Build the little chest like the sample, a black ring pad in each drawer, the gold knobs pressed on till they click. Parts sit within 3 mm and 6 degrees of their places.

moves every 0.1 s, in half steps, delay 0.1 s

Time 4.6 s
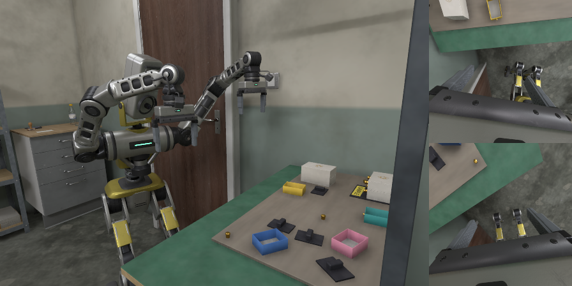C513 R467549439500600500415500447110e400512460 L537532518500600500415500447110e501503575

hold
R500494500 L500494500
R500482500e500482500 L500480500e500482500
R500464500e500464500 L500464500e500464500
R500452500e502456500 L500452500e500454498
R500448500e504458502 L500448500e498454496
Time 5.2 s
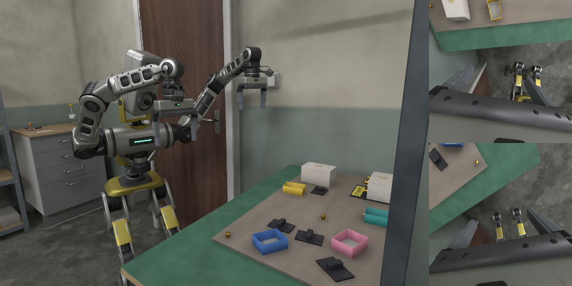C513 R467543439500600500415500447110e400508460 L537526518500600500415500447110e501499575

R500454500e502458502 L500454500e498456498
R500460500e500458500 L500460500e500460500
R500470500e496458496 L500470500e502462506
Re494472496 L500486500e504476506
hold
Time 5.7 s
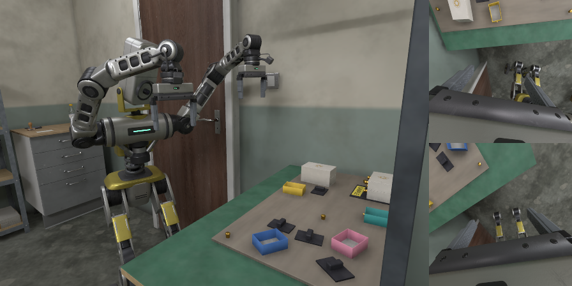C513 R467532439500600500415500447110e400497460 L537515518500600500415500447110e501487575

hold
hold
hold
B500500501
B500500508
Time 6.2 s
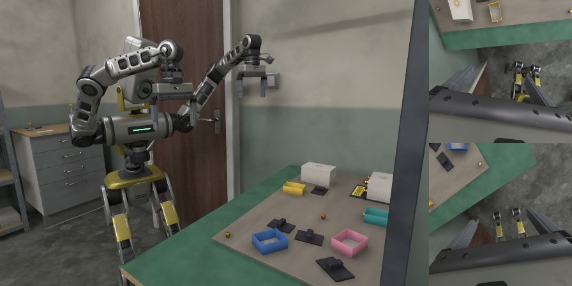C513 R467533439500600500415500447110e400496460 L537515518500600500415500447110e501487575

B500500521
R502498502 B500500536
L502500504 B500500550
R502500502 B500500560
B500500568
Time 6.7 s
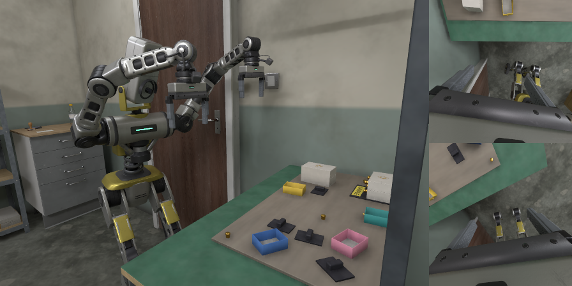C513 R479532448500600500422500437110e408496460 L539515535500600500422500437110e497487585

B500500572
B500500572
B500500569
R500500500 B500500563
B500500553
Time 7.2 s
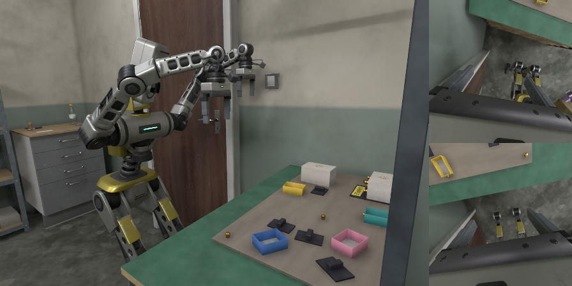C513 R501533471500600500441500419110e429496464 L536516571500600500441500419110e483487608

B500500541
B500500527
R498500498 L500500498 B501500512
R498500496 L500500496 B507500502
B519500498
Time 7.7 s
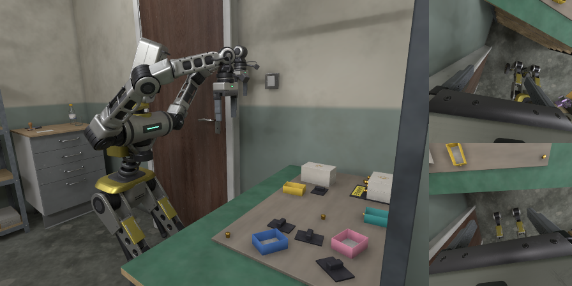C513 R508532482500600500450500413110e440496468 L532515585500600500450500413110e473487618

B534500499
B547500499
B556500499
B560500499
B560500499
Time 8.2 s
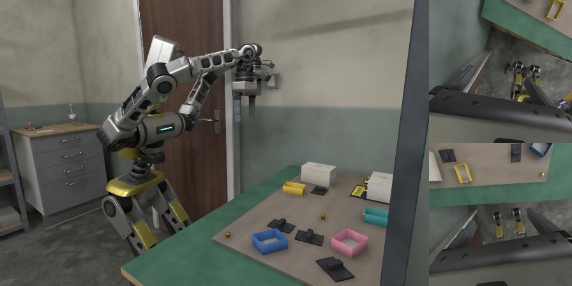C513 R527532470500600500450500414110e456496458 L552515573500600500450500413110e490487608

B555500499
B547500499
B536500499
B522500500
B507500499
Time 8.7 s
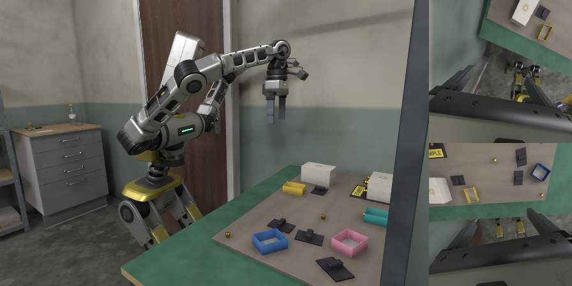C513 R549533457500600500449500414110e479496444 L574516559500600500450500414110e514487593

B499500492
B498500480
B500500467
L502502496 B501500456
R498500498 L500500498 B501500446
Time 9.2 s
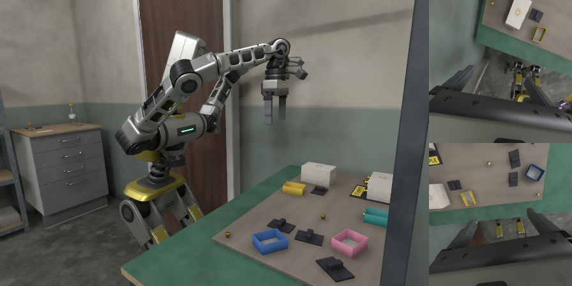C513 R545533449500600500443500418110e477496442 L577516550500600500444500417110e520486589

L500498498 B500500437
B500500430
R500500498 L500500498 B500500426
B500500423
B500500423
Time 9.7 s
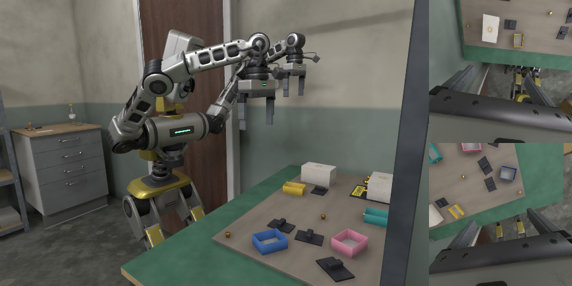C513 R525533426500600500425500434110e458496436 L581515516500600500425500434110e535486569

B500500424
B500500427
B500500433
B500500441
B500500450
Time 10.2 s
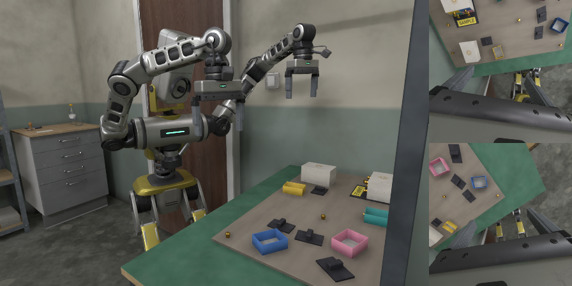C513 R497533408500600500410500457110e435496436 L576515479500600500410500457110e545486542

L500500502 B500500460
R502500502 B500500472
B500500485
L502500504
hold
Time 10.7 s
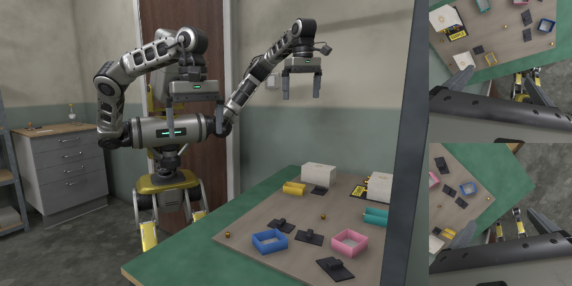C513 R485533403500600500406500467110e424496438 L571515465500600500406500467110e548486529

hold
R500500500
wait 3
L502500502
L506502508500498500500
L509502516498494500500
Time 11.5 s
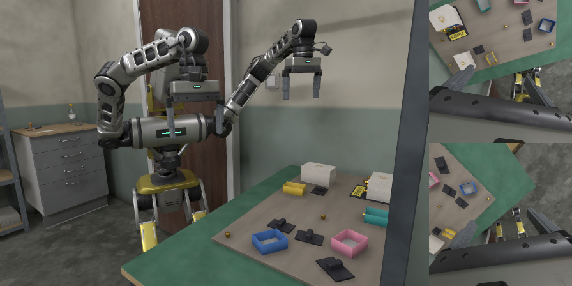C513 R485533404500600500406500467110e424496438 L571515466500600500406500467110e548487529

L515504525498490500500
L521508531496488500500
L525512539496486502500
L527516545496482502500
L528522547496480502500
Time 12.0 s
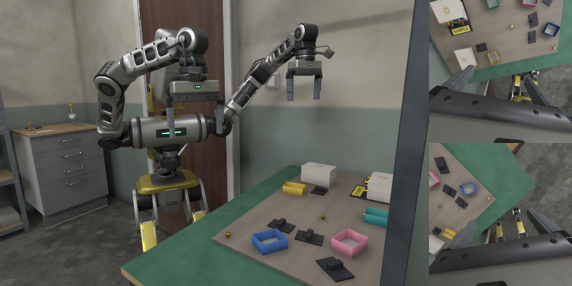C513 R485533404500600500406500467110e424496438 L576518474499600497410498457110e550489536

L528528549494480504500e522538551
L528536549494480504500e524548553
L524544547494482506500e524554549
L521550541494482506500e525558545
L515556533496482508500e527564541
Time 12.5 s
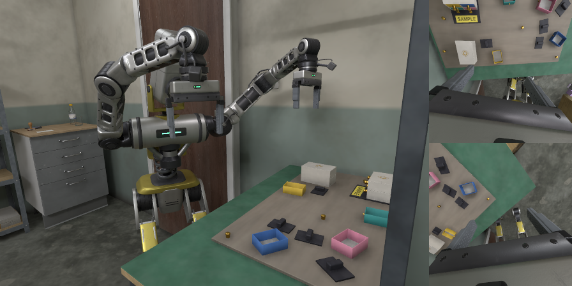C513 R485533404500600500406500467110e424496438 L583527487497599491419492441110e556500550

L509564522496484510500e529568531
L502570510496488512500e527574525
L494574498496492512500e528576515
L484576485498496514500e530576501
L475576473499500516500e530574489
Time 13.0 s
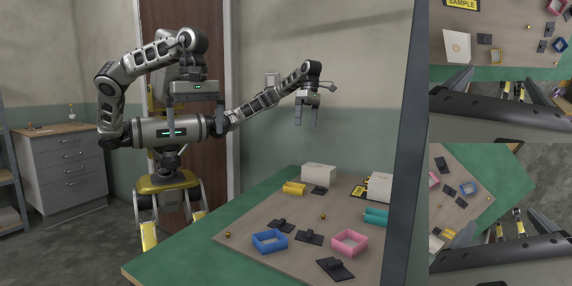C513 R485533404500600500406500467110e424496438 L584545490488598485428481433110e563520558

L465572463499504516500e529570479
L455566457500508512500e527564471
L446558450502512510500e527560461
L440548444504514508500e526548451
L436538444504516504500
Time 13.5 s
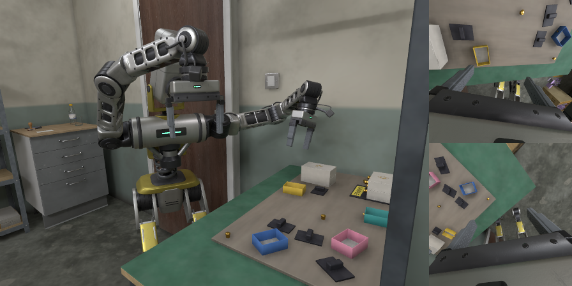C513 R485533404500600500406500467110e424496438 L572563479476596487427473438110e570538552

L434530446504518500500
Re498500500 L434522450504518496500e516518440
L437516454502518492500e512504440
Re500500498 L433510456502520488500e510494438
L437506462502518488500e504492440
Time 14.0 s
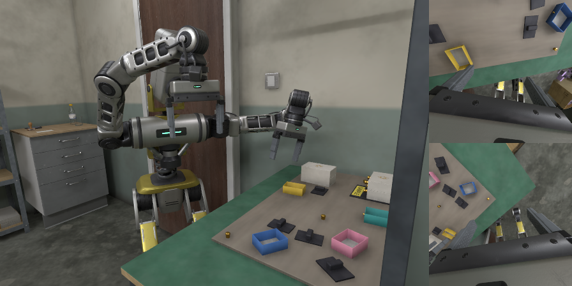C513 R485532404500600500406500467110e424496438 L555570465477597494416478450110e575545536

L449502472502516488500e502486450
L457502479502514486500e500482454
L463500483503512484500e499478460
L466498487500510486500e497480464
L472498489500510488500e497480470
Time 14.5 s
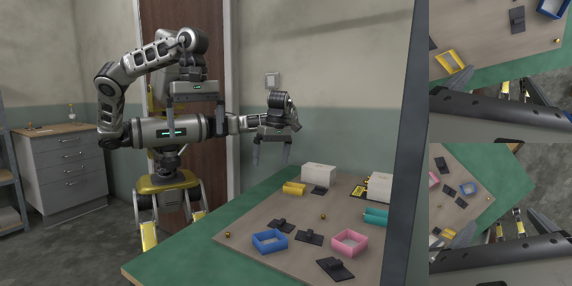C513 R485533404500600500406500467110e424496438 L543570459490600499408491461110e576541522

L478500491500508488500e497480476
L486498494500506490500e497482482
L490498498500504492500e497490484
L494500500e498494492
L496500500500500498500e498496494
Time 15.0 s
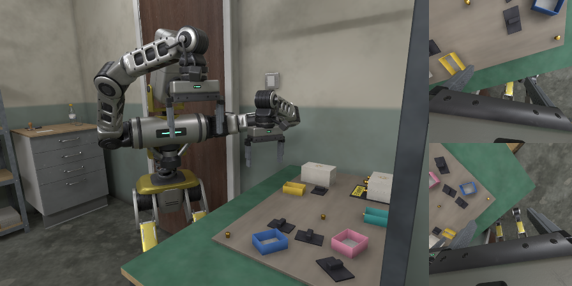C513 R485533404500600500406500467110e424496438 L538570457500600500406500467110e575536516

Le500498500
hold
hold
hold
L512502508498498498497
L525504519496494496500
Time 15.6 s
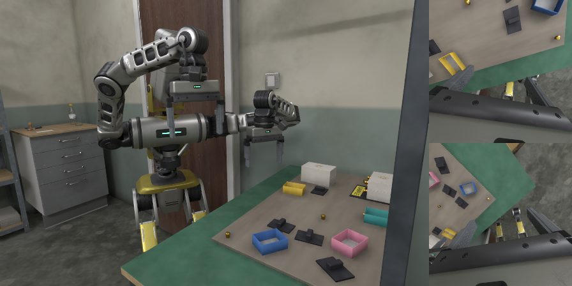C513 R485533404500600500406500467110e424496438 L538570457500600500406500466110e575535515

L547506536494488494500
L566508550490482492500
L580508561488478490500
L584508565488478490500
L586508565488478490500
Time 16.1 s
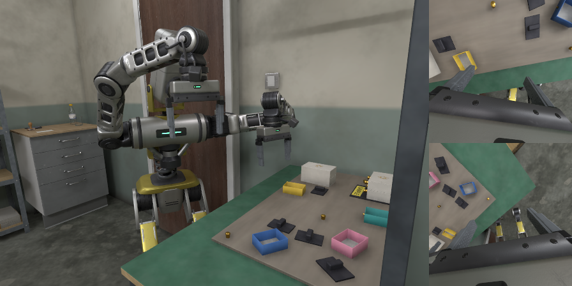C513 R485533404500600500406500467110e424496438 L552571467507600493411503455107e575540534

L586508565486480492500
L586508567486480492500
L586508567488480492500e455532589
L586510565488482492500e456532573
L586512565488484494500e454530567
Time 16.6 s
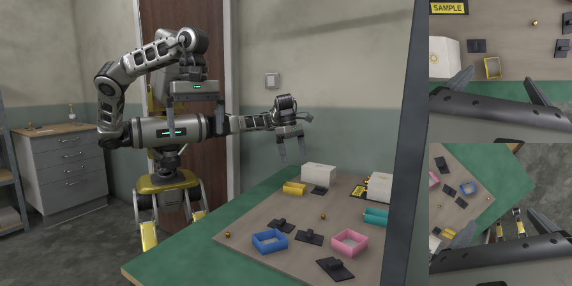C513 R485533404500600500406500467110e424496438 L575574485517597484422503438107e566548561

L586514567490484494500
L584514567490486496500
L582520567494490496500
L582524565496492496500e473514525
L574532558498496498500e481514515
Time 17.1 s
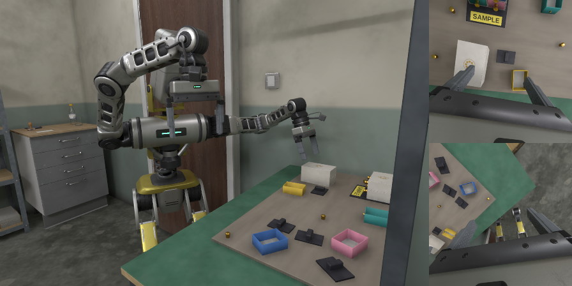C513 R485533404500600500406500467110e424496438 L598578503524594477430500428107e555553575

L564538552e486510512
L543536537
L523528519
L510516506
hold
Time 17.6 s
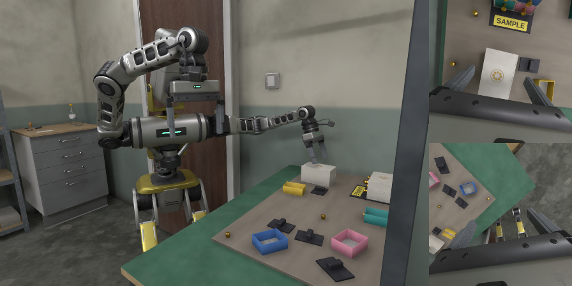C513 R485533404500600500406500467110e424496438 L612586515525594477431500427107e551556578

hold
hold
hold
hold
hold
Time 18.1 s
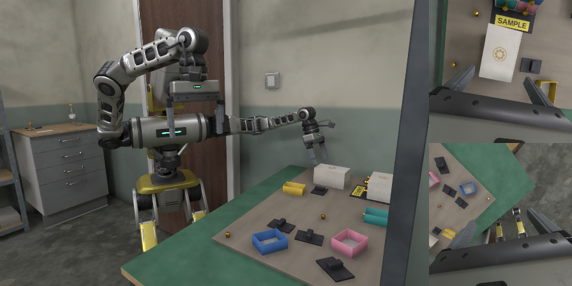C513 R485533404500600500406500467110e424496438 L612587515525594477432500427107e551556578

L500508498
L502520498
L504536498
L506546496
L506546496
